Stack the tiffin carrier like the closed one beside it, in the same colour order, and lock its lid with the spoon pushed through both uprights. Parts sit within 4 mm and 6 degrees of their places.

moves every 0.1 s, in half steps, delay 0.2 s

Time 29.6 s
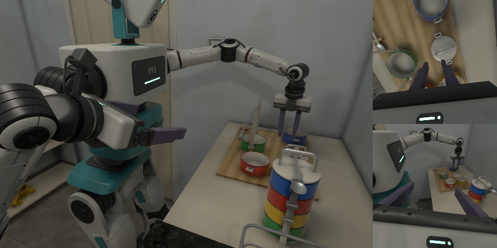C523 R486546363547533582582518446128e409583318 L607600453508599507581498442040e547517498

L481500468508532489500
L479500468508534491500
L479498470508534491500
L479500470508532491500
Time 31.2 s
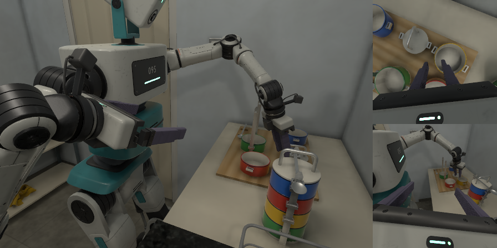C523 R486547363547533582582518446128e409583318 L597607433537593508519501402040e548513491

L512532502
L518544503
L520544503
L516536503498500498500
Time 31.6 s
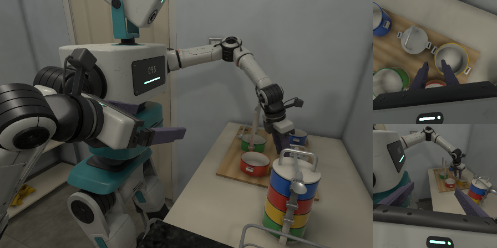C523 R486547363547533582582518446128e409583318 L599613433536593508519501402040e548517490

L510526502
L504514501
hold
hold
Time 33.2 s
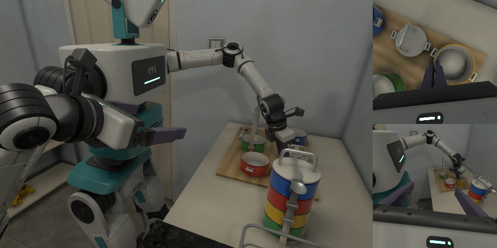C523 R486547363547533582582518446128e409583318 L601619434537593507519500402005e549521489

L494422511e487452526
L489410518
L485406526500498500500
L487404528
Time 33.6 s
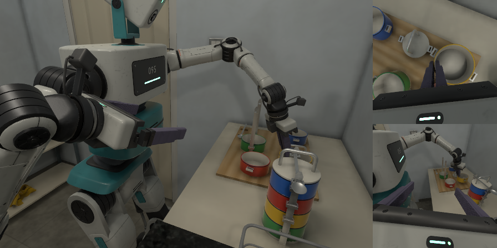C523 R486547363547533582582518446128e409583318 L601605435537593507518500402005e547512495

L487404528500498502500
L485404528500496502500
L483406532e472456532
L481410539502498500500
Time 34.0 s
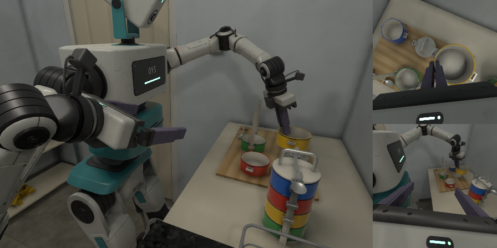C523 R486546363547533582582518446128e409583318 L598584441537593507520500402005e542503504

L476418549500496500500
L469430562500494500500
L463444573
L460462580500496500500
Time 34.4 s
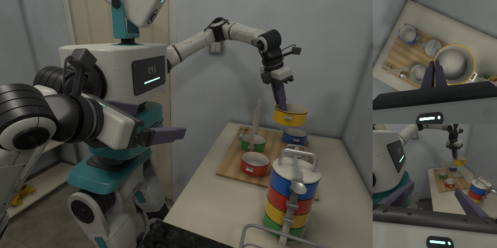C523 R486547363547533582582518446128e409583318 L593565451537593508522500403005e534496515

L457476586500494500500
L457486588500492500500
L459492586502492500500
L465498575
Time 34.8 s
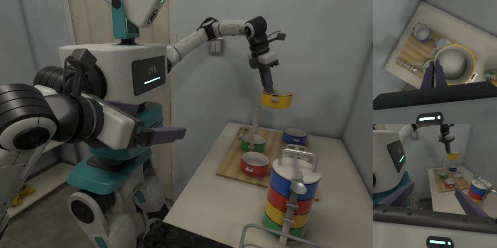C523 R486547363547533582582518446128e409583318 L584557469537593509526499403005e525499533

L472504558500496500500e464528545
L482514535
L491518515
L499514504
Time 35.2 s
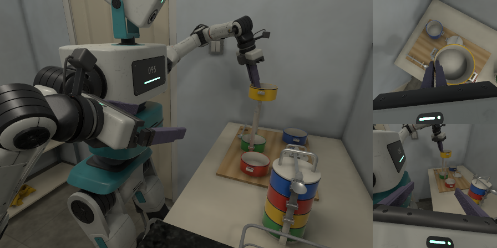C523 R486546363547533582582518446128e409583318 L577557484537592510529499404005e517506543

hold
hold
L498498500500500500500
L500500500
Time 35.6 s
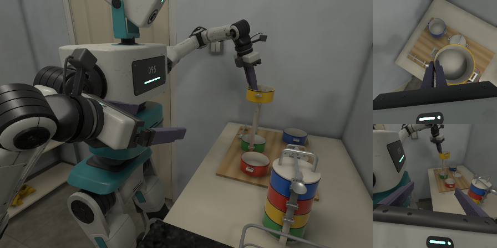C523 R486547363547533582582518446128e409583318 L577560485536593511529500404005e517507544

L500510498
L500524498
L498534500498500502500
L498536500
L500532500
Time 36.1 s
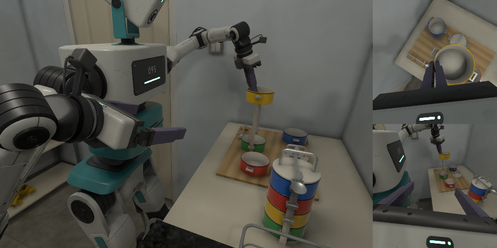C523 R486547363547533582582518446128e409583318 L577563485536593511529500404005e517508544

L498528500
L498522500
L500516500e504514501
L500508500e504514501
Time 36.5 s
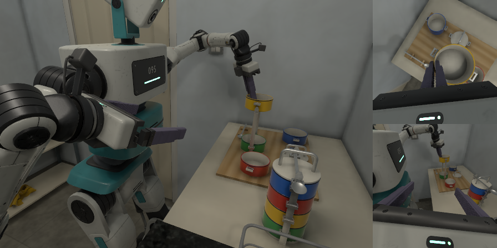C523 R486547363547533582582518446128e409583318 L577570485535593510529500404005e518511545

L500502500
hold
hold
L500514500
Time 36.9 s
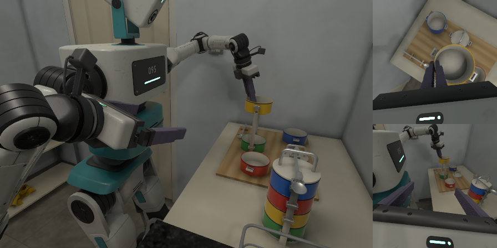C523 R486547363547533582582518446128e409583318 L577572485535593510529499404005e518512545

L500530500
L500550500
L500566500
L500576500500500498500
